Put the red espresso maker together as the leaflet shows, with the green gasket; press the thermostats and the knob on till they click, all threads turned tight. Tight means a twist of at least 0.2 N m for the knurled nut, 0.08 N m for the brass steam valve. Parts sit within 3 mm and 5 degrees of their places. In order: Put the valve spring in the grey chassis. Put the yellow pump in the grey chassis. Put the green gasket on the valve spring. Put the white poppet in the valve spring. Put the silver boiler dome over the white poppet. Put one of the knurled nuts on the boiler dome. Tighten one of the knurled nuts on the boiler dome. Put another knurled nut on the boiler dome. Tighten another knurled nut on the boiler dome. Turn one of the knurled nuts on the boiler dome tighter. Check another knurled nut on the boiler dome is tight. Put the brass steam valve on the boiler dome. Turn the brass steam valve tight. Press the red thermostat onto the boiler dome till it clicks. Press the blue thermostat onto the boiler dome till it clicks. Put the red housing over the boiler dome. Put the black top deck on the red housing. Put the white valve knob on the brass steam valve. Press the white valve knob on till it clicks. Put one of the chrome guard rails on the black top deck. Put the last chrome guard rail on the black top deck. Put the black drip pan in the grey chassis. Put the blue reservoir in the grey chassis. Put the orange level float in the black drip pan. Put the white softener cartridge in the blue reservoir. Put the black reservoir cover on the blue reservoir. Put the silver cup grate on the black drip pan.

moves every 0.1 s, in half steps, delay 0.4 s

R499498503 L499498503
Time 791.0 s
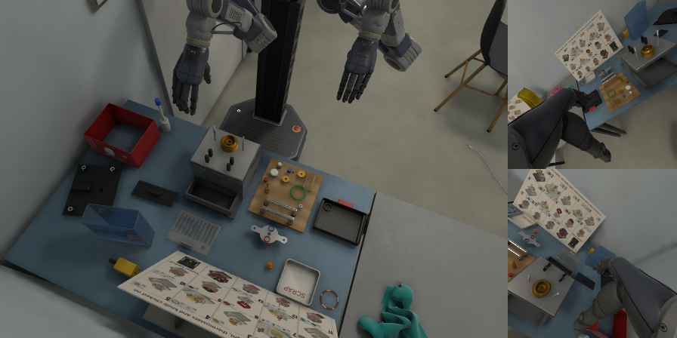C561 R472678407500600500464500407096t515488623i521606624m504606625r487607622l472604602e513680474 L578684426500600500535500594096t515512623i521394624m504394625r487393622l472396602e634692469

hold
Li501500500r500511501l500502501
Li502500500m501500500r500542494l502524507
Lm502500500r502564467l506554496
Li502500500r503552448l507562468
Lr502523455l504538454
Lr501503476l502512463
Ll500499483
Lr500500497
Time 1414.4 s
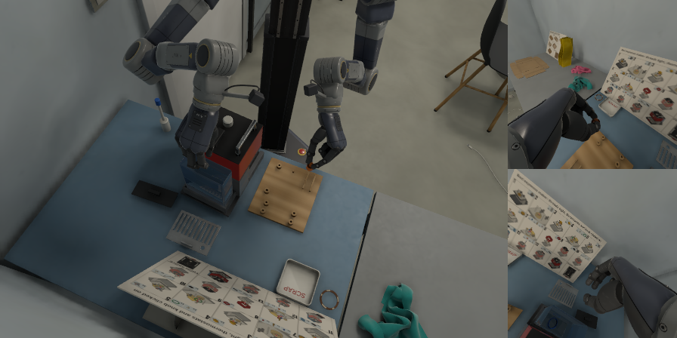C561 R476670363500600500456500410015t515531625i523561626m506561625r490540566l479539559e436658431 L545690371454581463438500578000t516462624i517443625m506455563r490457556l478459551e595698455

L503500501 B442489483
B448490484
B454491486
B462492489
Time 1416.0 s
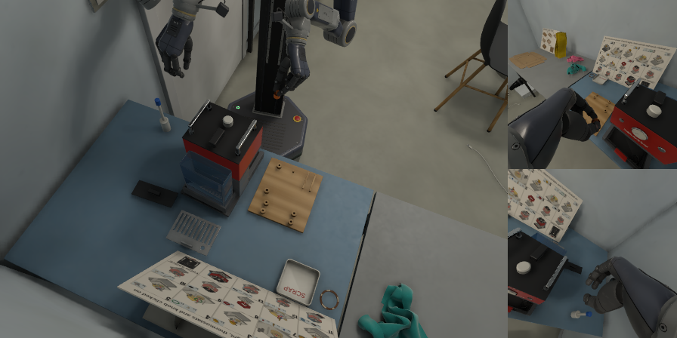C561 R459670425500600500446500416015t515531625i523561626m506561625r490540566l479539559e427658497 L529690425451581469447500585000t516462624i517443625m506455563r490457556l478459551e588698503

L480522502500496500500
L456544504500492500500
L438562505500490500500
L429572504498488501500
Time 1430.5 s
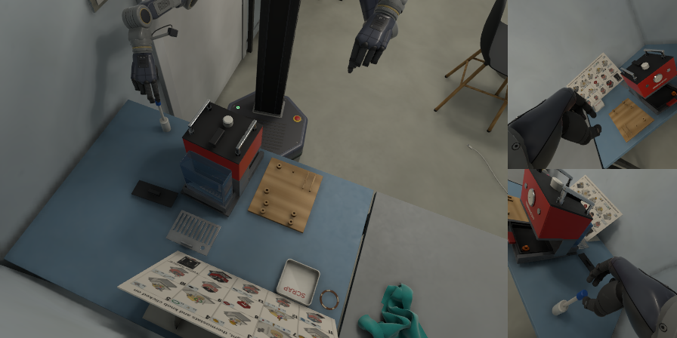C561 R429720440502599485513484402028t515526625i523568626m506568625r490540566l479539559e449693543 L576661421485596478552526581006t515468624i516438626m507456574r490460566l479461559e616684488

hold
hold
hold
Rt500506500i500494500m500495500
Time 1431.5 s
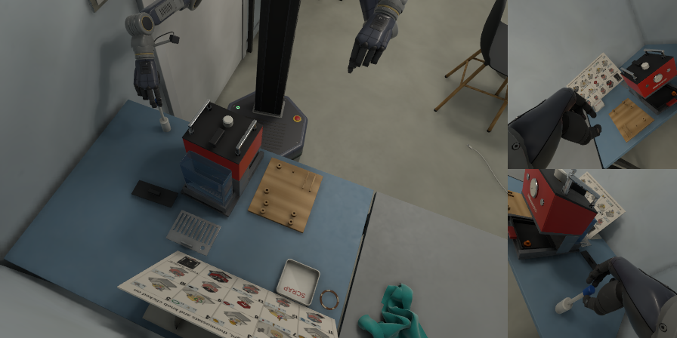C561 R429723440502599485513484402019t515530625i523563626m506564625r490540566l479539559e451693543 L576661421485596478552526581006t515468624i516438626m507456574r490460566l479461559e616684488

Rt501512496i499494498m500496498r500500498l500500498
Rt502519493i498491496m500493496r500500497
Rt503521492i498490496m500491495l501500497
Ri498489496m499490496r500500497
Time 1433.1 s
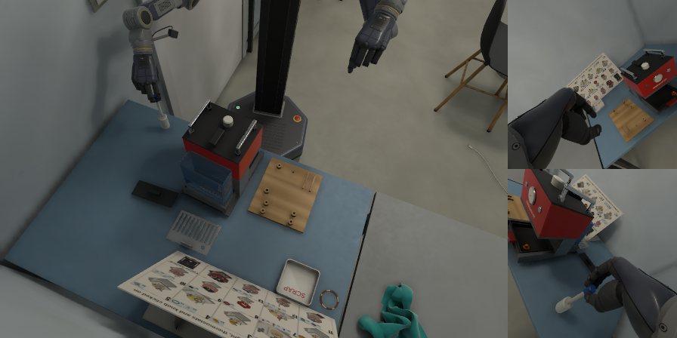C561 R429711440502599484513484402008t515536624i524557625m505561625r490541557l479540552e445691542 L576661421485596478552526581006t515468624i516438626m507456574r490460566l479461559e616684488

R501464502
R501482502
hold
hold
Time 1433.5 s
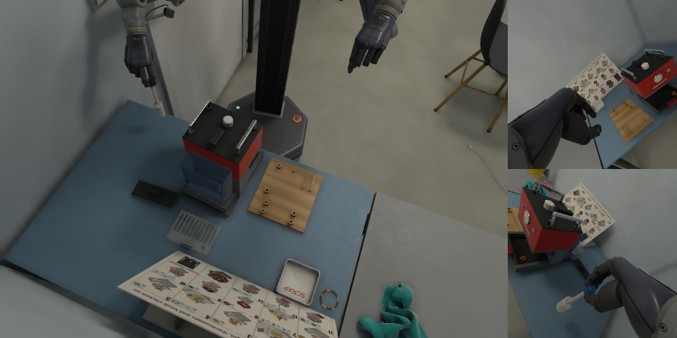C561 R429696440502599484513484402008t515535624i524557625m505560625r490542556l478541552e437686539 L576661421485596478552526581006t515468624i516438626m507456574r490460566l479461559e616684488

hold
B502499501
B508497505
B517494510
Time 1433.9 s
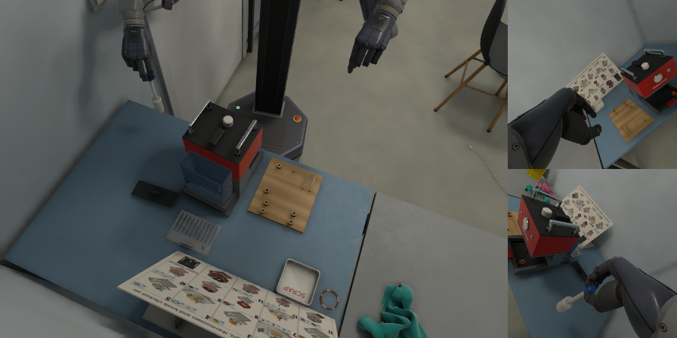C561 R429693440502599485513484402008t515535624i524556625m505560625r490543556l478542551e436685539 L576661421485596478552526581006t515468624i516438626m507456574r490460566l479461559e616684488

B526491514
B534488519
B541486523
B547484526
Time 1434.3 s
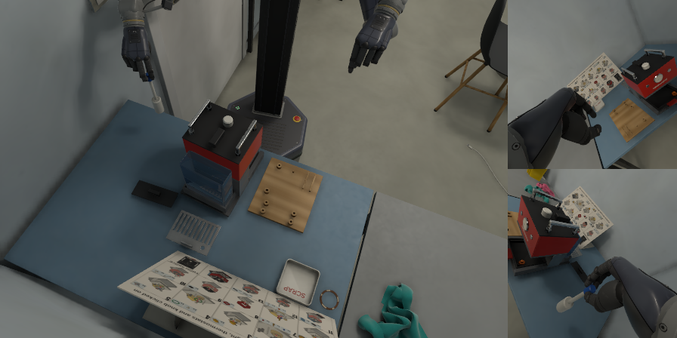C561 R429692436502599484514484402008t515535624i524556625m505560625r490543556l478542551e434685534 L577661419486596477550527582006t515468624i516438626m507456574r490460566l479461559e615684486

B551483528
B553482530
L502500503 B554482531
B554482530
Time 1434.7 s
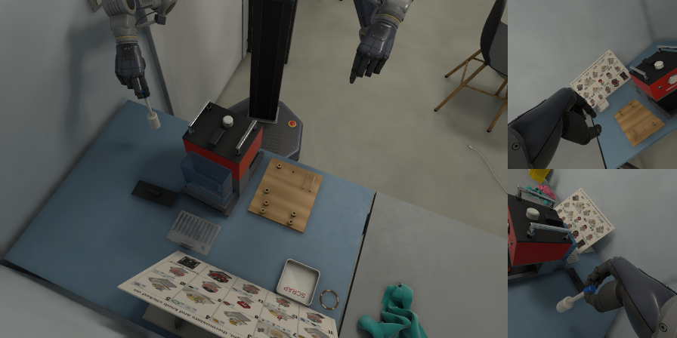C561 R427693416503599485520484403008t515535624i524556625m505560625r490543556l478542551e425685511 L575661407487596477546527585006t515468624i516438626m507456574r490460566l479461559e609684475

B552483529
B548484527
B543486524
B537488521
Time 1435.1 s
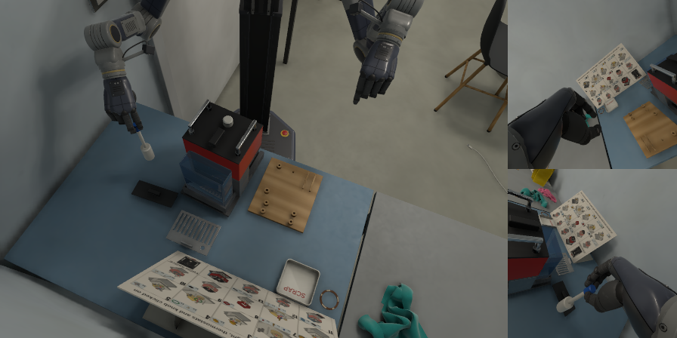C561 R427693380505599485530484406008t515535624i524556625m505560625r490543556l478542551e416685479 L575662387490596476536526589006t515468624i516438626m507456574r490460566l479461559e603684461

B530490517
B521492512
B512495507
hold
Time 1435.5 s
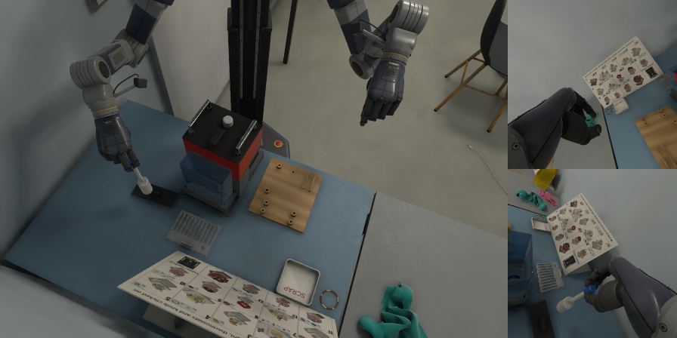C561 R429693357506599486536485408008t515535624i524556625m505560625r490543556l478542551e412685452 L577662374491596475530526592006t515468624i516438626m507456574r490460566l479461559e599684449

hold
hold
hold
hold
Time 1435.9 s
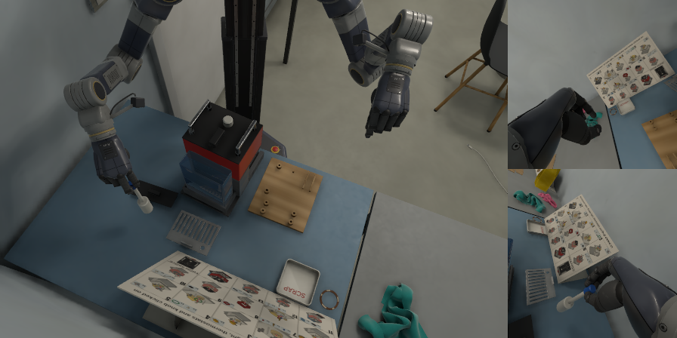C561 R431693346506599486539485409008t515535624i524556625m505560625r490543556l478542551e411685444 L578662368492596475527526593006t515468624i516438626m507456574r490460566l479461559e598684445

hold
hold
hold
Ri497489496
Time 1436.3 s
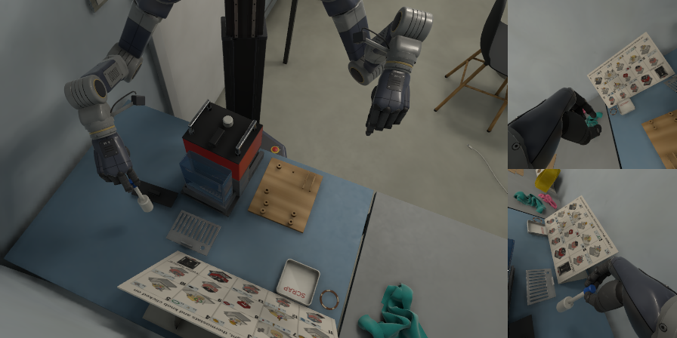C561 R431693347506599486539484409008t515535624i524556625m505560625r490543556l478542551e411685443 L578661369492596475527526593006t515468624i516438626m507456574r490460566l479461559e598684445

hold
R501500502 L501502502
R500512500e499512498 L500512500e499512498
R501528502e499528498 L498528501e501528497
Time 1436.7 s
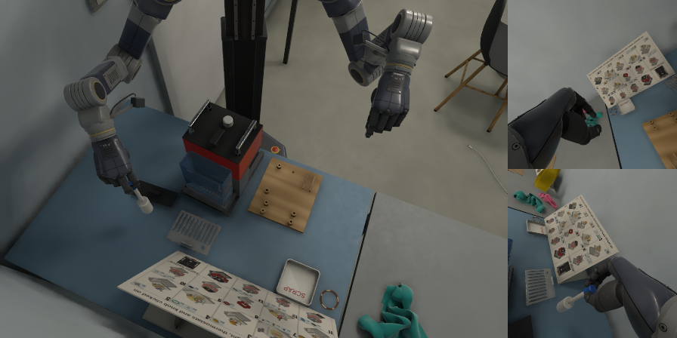C561 R431693347506599486539484409008t515535624i524556625m505560625r490543556l478542551e411685443 L578661369492596475527526593006t515468624i516438626m507456574r490460566l479461559e598684445

R499542503e500540500 L499540503e500540500
R499548503e504544502 L502548503e494546506
R499546503e505542502 L502548503e493546504
R499540503e502540499 L499542503e498542501
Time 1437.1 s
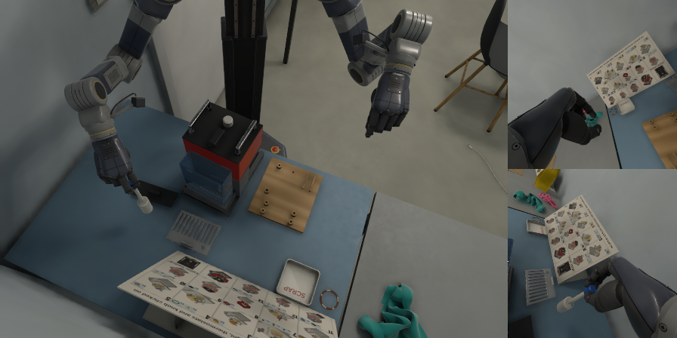C561 R431696347506599486539484409008t515535624i524556625m505560625r490543556l478542551e411688444 L578665369492596475527526593006t515468624i516438626m507456574r490460566l479461559e598688445

R501536502e499538498 L499536503e501538497
R501528502e494534494 L501528502e508532493
R501514502e492522493 L501514502e513520490
hold
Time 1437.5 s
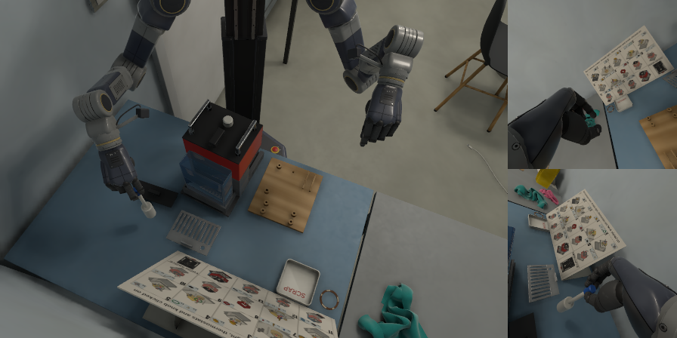C561 R431707347506599486539484409008t515535624i524556625m505560625r490543556l478542551e412698444 L578676369492596475527526593006t515468624i516438626m507456574r490460566l479461559e597698446

hold
hold
hold
R499476503
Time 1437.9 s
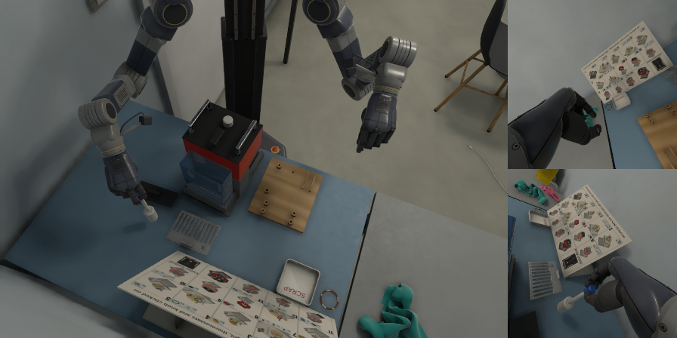C561 R431711347506599486539484409008t515535624i524556625m505560625r490543556l478542551e410703443 L578679369492596475527527593006t515468624i516438626m507456574r490460566l479461559e598702444

R501450502
R502430503500498500500
R503418505500492500500
R507414505500482500500
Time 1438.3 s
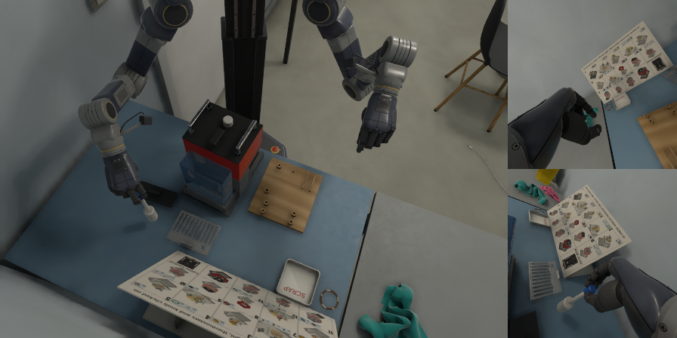C561 R431710347506599486539485409008t515535624i524556625m505560625r490543556l478542551e410702443 L578679369492596475527527593006t515468624i516438626m507456574r490460566l479461559e598702445

R513416506500472500500
R519418512500466500500e465442458
R529422518500464500500e471444461
R543436526499464498500e485456465
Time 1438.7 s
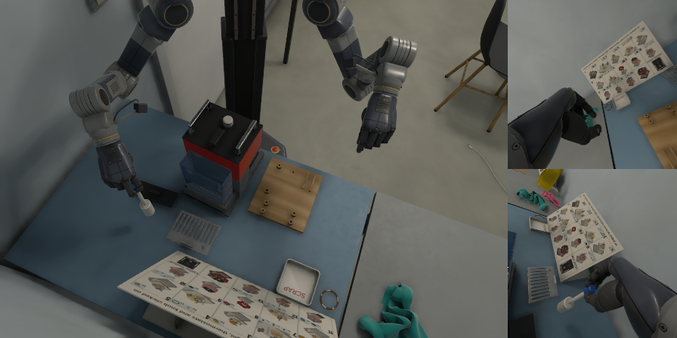C561 R432692348507599486546485412008t515535624i524556625m505560625r490543556l478542551e402694435 L578679369492596475527526593006t515468624i516438626m507456574r490460566l479461559e598702445

R555450533501466497500
R565464537500466500500
R570474538500466500500
R571476540500466500500
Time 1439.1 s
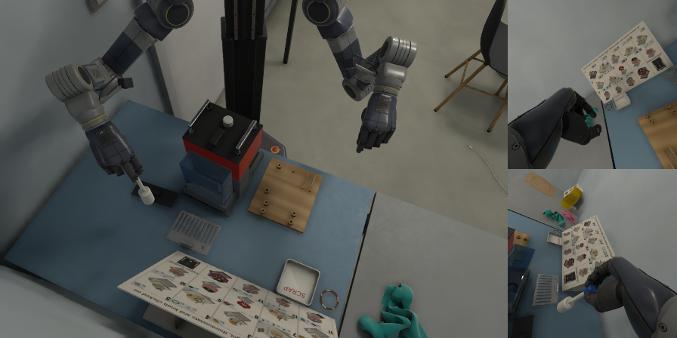C561 R439676351510599488567484428008t515535624i524556625m505560625r490543556l478542551e396682426 L578679369492596475527526593006t515468624i516438626m507456574r490460566l479461559e598702445

R571476540502466499500
R572478542502466499500e512482465
R571480540500466500500e514482464
R567492538499466498500e521492468
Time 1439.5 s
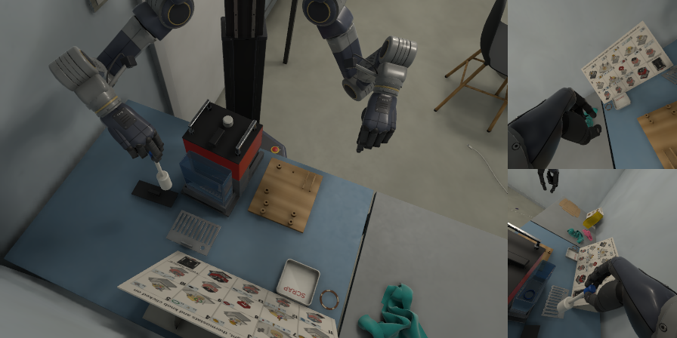C561 R452670358513599491582484445008t515535624i524556625m505560625r490543556l478542551e398679419 L578679369492596475527526593006t515468624i516438626m507456574r490460566l479461559e598702445

R558504534499470498500
R534514520502482499500
R509518508
R499514503
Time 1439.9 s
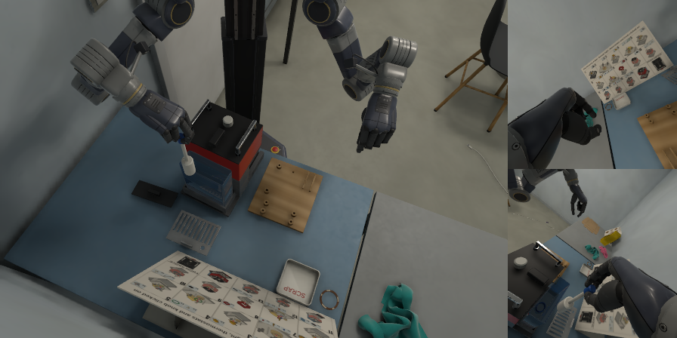C561 R470665368515599495595485472008t515535624i524556625m505560625r490543556l478542551e401675412 L578680369492596475527526593006t515468624i516438626m507456574r490460566l479461559e598702445

hold
hold
hold
Rt501518493
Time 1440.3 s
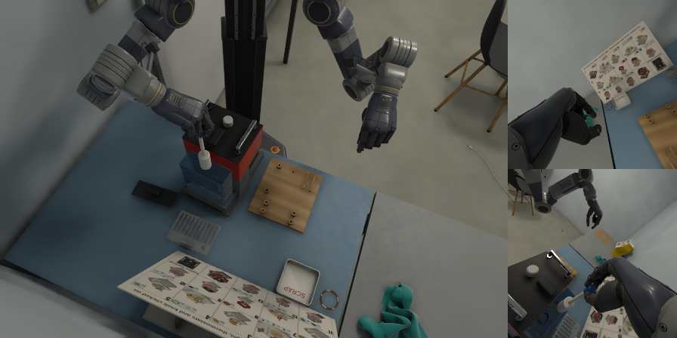C561 R474669371515599497597485479008t515535624i524556625m505560625r490543556l478542551e403678411 L578680369492596475527526593006t515468624i516438626m507456574r490460566l479461559e598702445

R499498503
hold
hold
R498516501501500502500
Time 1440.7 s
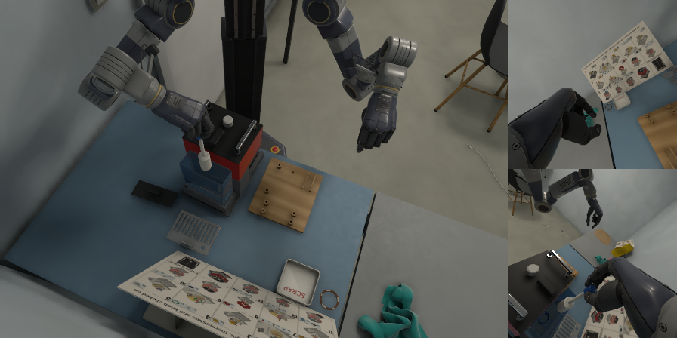C561 R474669371515599497597484479008t514535624i524556625m505560625r490543556l478542551e403678411 L578680369492596475527526593006t515468624i516438626m507456574r490460566l479461559e598702445

R500536500503500505500
R500552500
R498560501501500502500
R499562503
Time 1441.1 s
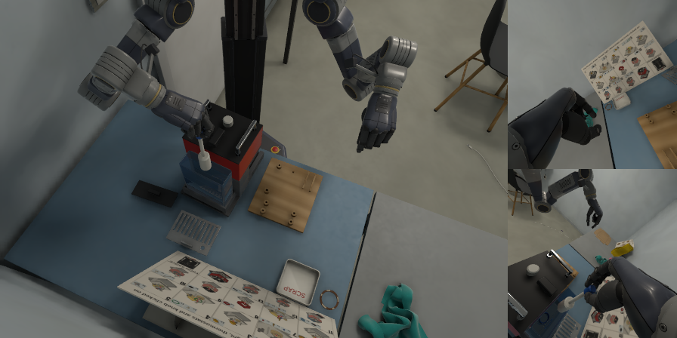C561 R474670370515599498597485479008t514535624i524556625m505560625r490543556l478542551e404679412 L578679369492596475527526593006t515468624i516438626m507456574r490460566l479461559e598702445

R499562503e506536535
R499562503
R499562503
R499562503
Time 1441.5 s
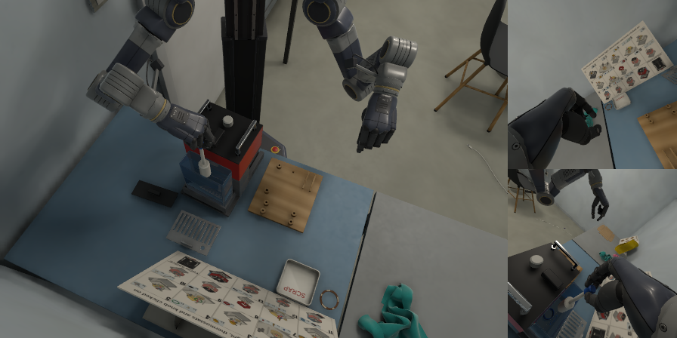C561 R474683370513599499597487479008t514535624i524556625m505560625r490543556l478542551e406687417 L578680369492596475527526593006t515468624i516438626m507456574r490460566l479461559e598702445

R499562503
R499562503
R498560501t503519494
R500548500e511518524
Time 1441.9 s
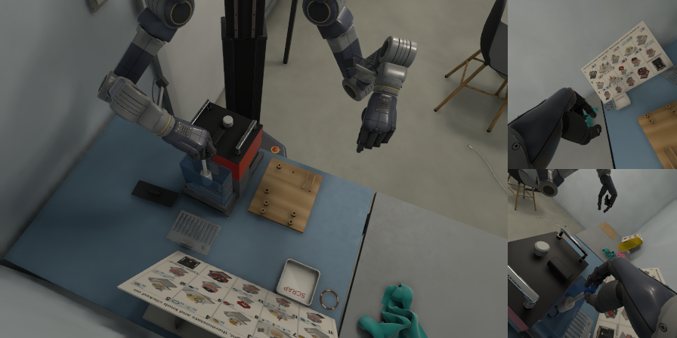C561 R474699370513599499597487479008t514535624i524556625m505560625r490543556l478542551e409695426 L578680369492596475527526593006t515468624i516438626m507456574r490460566l479461559e598702445

R499534503e504510516
R499516503
hold
hold
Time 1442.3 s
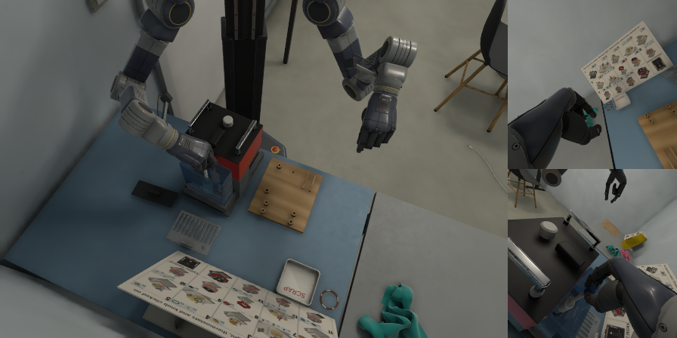C561 R474711370513599499597487479008t514535624i524556625m505560625r490543556l478542551e412701433 L578680369492596475527526593006t515468624i516438626m507456574r490460566l479461559e598702445

hold
hold
R499500503
R501504502
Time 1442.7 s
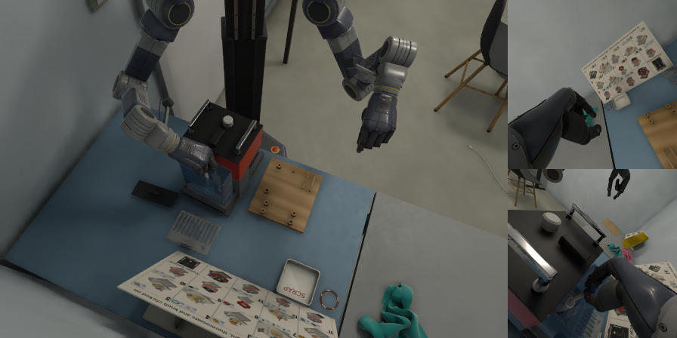C561 R474713370513599499597487479008t514535624i524556625m505560624r490543556l478542551e413702434 L578680369492596475527526593006t515468624i516438626m507456574r490460566l479461559e598702445

R502506503
R500508504
R499508503
R501510502
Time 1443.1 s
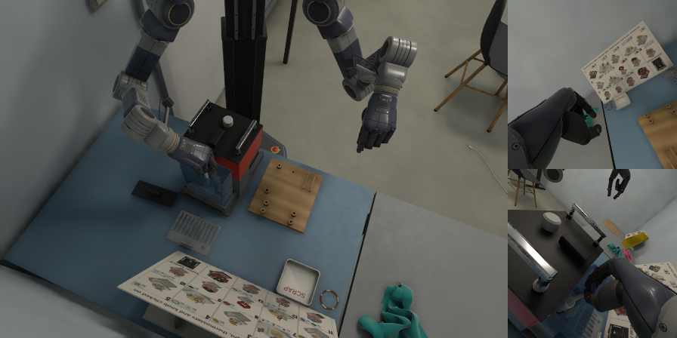C561 R474714370513599499597487479008t514535624i524556625m505560624r490543556l478542551e413702434 L578680369492596475527526593006t515468624i516438626m507456574r490460566l479461559e598702445

R501510502
R499510503
R499508503
R499508503
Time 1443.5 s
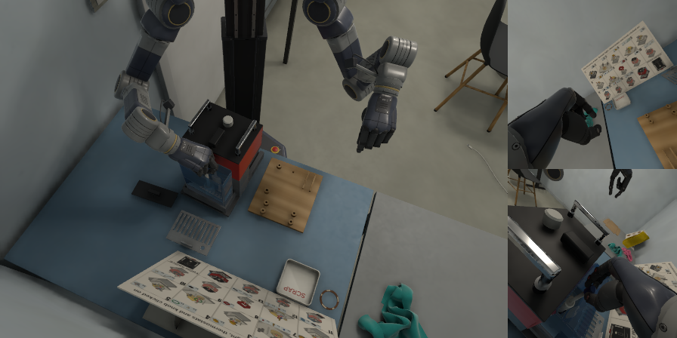C561 R474715370513599499597487479008t514535624i524556625m505560624r490543556l478542551e414703435 L578680369492596475527526593006t515468624i516438626m507456574r490460566l479461559e598702445

R499508503
R501506502
R500504500
hold
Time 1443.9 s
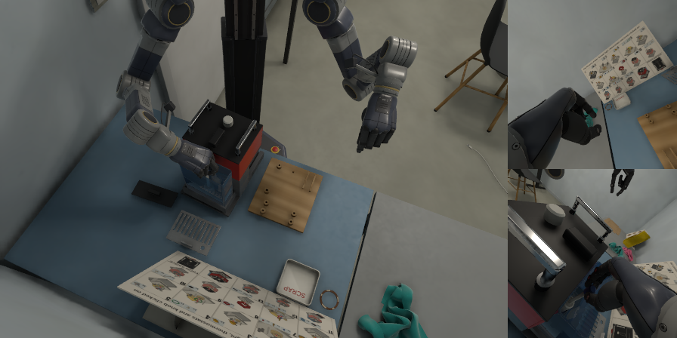C561 R474718370513599499597487479008t514535624i524556625m505560624r490543556l478542551e415704436 L578680369492596475527526593006t515468624i516438626m507456574r490460566l479461559e598702445

R499498503
hold
hold
R501500502
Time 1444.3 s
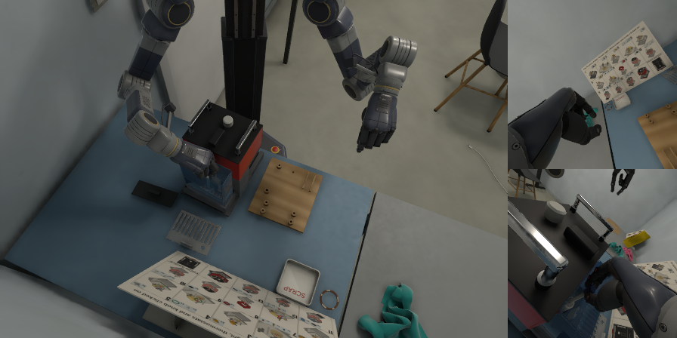C561 R474718370513599499597487479008t514535624i524556625m505560624r490543556l478542551e415704437 L578679369492596475527527593006t515468624i516438626m507456574r490460566l479461559e598702445

hold
hold
hold
hold
hold
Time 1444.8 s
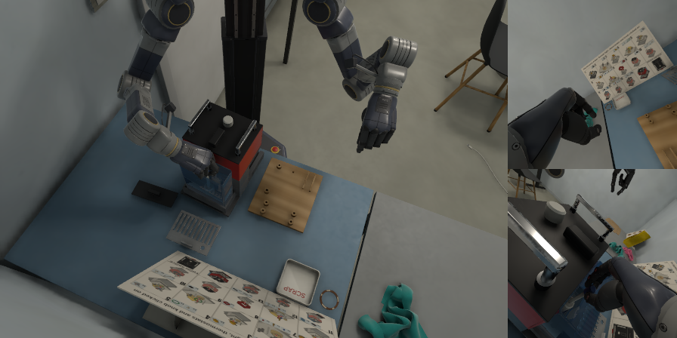C561 R474718370513599499597487479008t514535624i524556625m505560624r490543556l478542551e415704436 L578680369492596475527526593006t515468624i516438626m507456574r490460566l479461559e598702445

hold
hold
hold
Rt503520492m501491496
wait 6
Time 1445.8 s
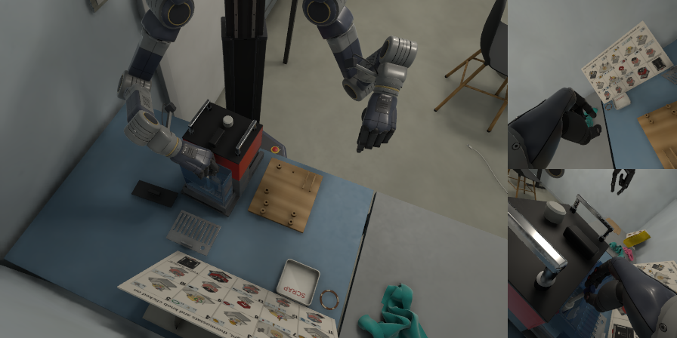C561 R474718370513599499597487479008t515535624i524556625m507560625r490543556l478542551e415704436 L578680369492596475527526593006t515468624i516438626m507456574r490460566l479461559e598702445

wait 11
Rt504520493m499491497
hold
Rt504519494
Rt502509497i498495498m500496498
Rt499500500i500501500m501500500
Rt500498500i500502500m501502500
Rt500497500i500503500m500503500
Rt500497500i500504500m500504500
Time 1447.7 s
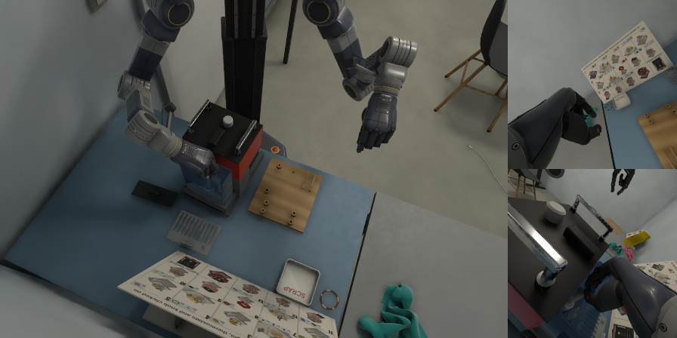C561 R474718370513599499597487479011t515534624i524557626m507562625r490543556l478542551e415704436 L578680369492596475527526593006t515468624i516438626m507456574r490460566l479461559e598702445

Rt500495500i500508500m500505500r500499502l500499502
Rt500497500i500506500m500503500r500499503l500499503
Rm499500500r500498507l501498506
Rr500499506l500499504
hold
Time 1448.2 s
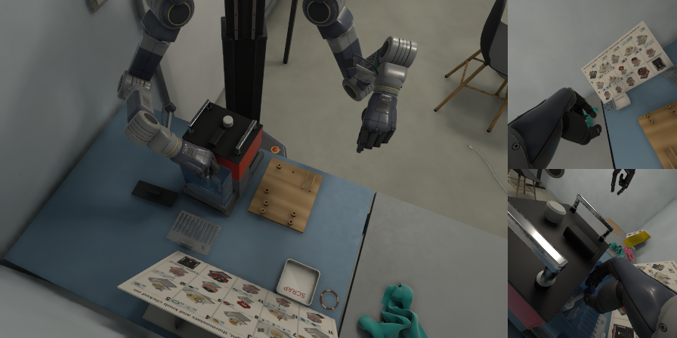C561 R474718370513599499597487479021t514529625i524563626m507566625r490542557l478541552e415704436 L578680369492596475527526593006t515468624i516438626m507456574r490460566l479461559e598702445

R499492503m500499500r500500502l500500502
R499484503r500500502
R498476501r500500502
R498468501r500500502l501500502
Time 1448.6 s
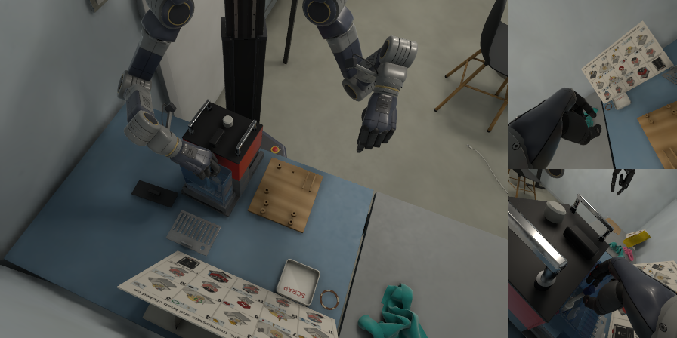C561 R474718370513599499597487479022t514528624i524566626m506566625r490541563l478540556e415704436 L578680369492596475527526593006t515468624i516438626m507456574r490460566l479461559e598702445

R499470503
R501476502
R501486502l500499501
R499494503
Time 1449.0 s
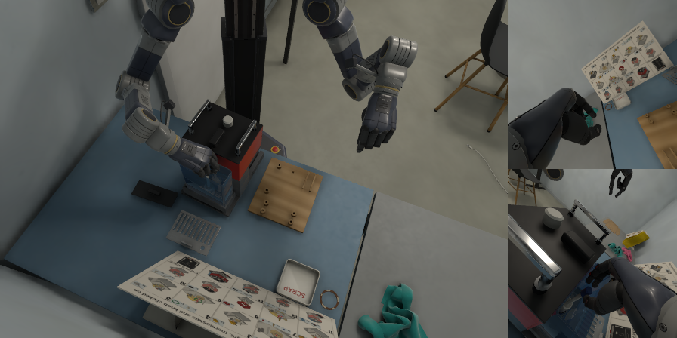C561 R474713370513599499597487479022t514528624i524566626m506565625r490540565l478540559e413702434 L578680369492596475527526593006t515468624i516438626m507456574r490460566l479461559e598702445

hold
hold
R499496503t501499500m500501500
R490474503t501491500i500509500m500509500
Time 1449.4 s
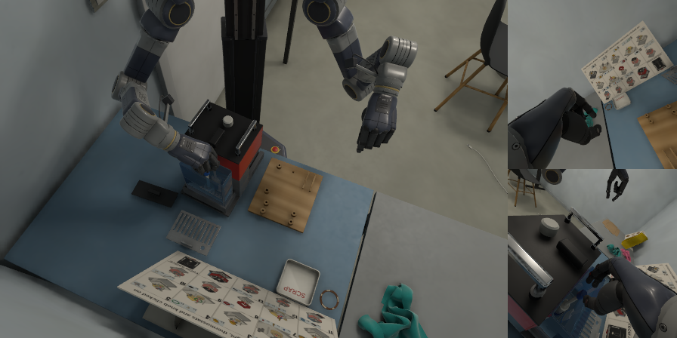C561 R474710370513599499597487479022t514528624i524566626m506565625r490540566l478539560e412701432 L578680369492596475527526593006t515468624i516438626m507456574r490460566l479461559e598702445

R476454502500502500500t500484500i500515500m500516500
R444464502500504504500t500486500
R412488504501504506500e470484520
R398508503500504504500m500502500e473490534
R396518504500504504500e479496535
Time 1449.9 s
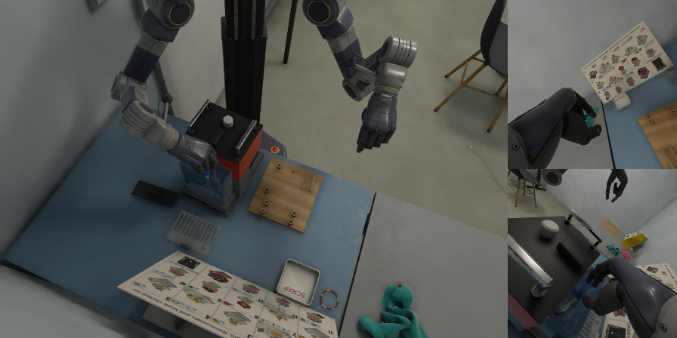C561 R472705370513599499597487478037t515521625i524573626m506573625r490540566l478539560e410699431 L578680369492596475527526593006t515468624i516438626m507456574r490460566l479461559e598702445

R399522504501504506500e483496530
R403526502501504506500e483494526
R411542502501506506500e490498527
R426560503501506506500
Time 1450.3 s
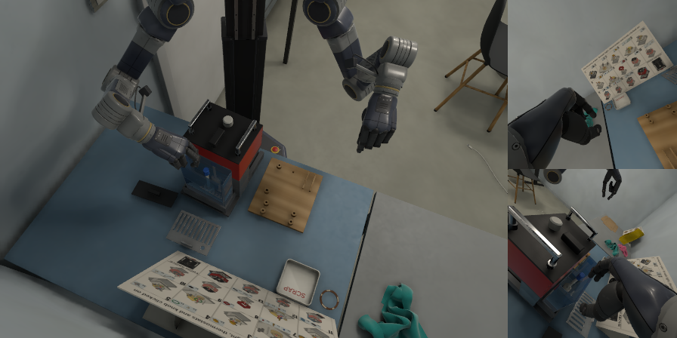C561 R450705371509600499596491475053t515513625i524581626m506581625r490540566l478539560e405697437 L578680369492596475527526593006t515468624i516438626m507456574r490460566l479461559e598702445

R448578502501504506500
R467594503499504507500
R483600503499504507500
R491600500501504506500e526520517
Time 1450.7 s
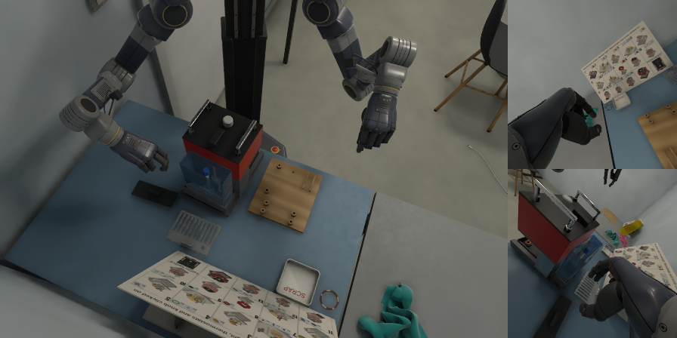C561 R431715371505600499596495471053t515512625i524581626m506581625r490540566l478539560e403698444 L578679369492596475527526593006t515468624i516438626m507456574r490460566l479461559e598702445

R497594502e521516513
R499582503e521516509
R501556502e514510504
R501530502
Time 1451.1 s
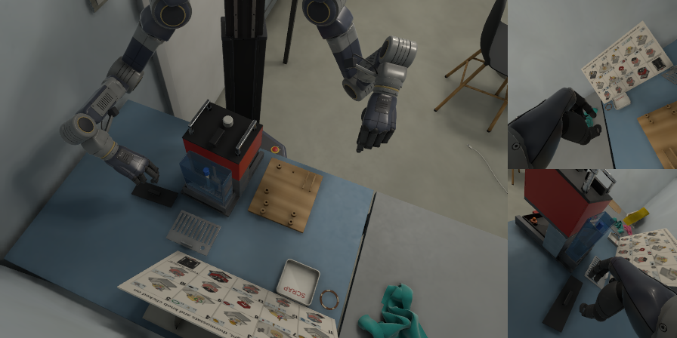C561 R425737371501600500595499468053t515512625i524581626m506581625r490540566l478539560e409703449 L578679369492596475527526593006t515468624i516438626m507456574r490460566l479461559e598702445

R501514502
hold
R501498502
hold
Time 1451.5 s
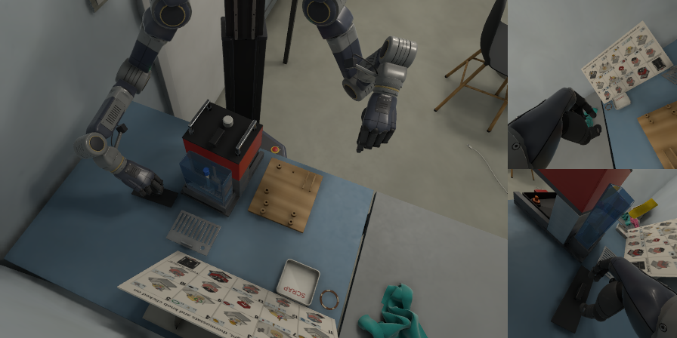C561 R425751371500600500595500468053t515512625i524581626m506581625r490540566l478539560e412705450 L578679369492596475527526593006t515468624i516438626m507456574r490460566l479461559e598702445

hold
R502516503
R505534504
R504538502
R503530501
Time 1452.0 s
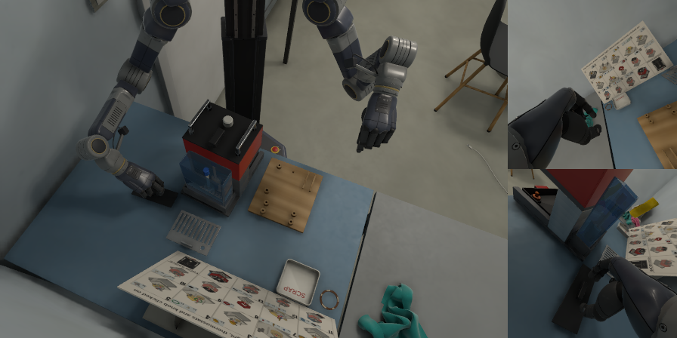C561 R425751371500600500595500468053t515512625i524581626m506581625r490540566l478539560e413705450 L578680369492596475527526593006t515468624i516438626m507456574r490460566l479461559e598702445

R501516502
R499504503
hold
hold
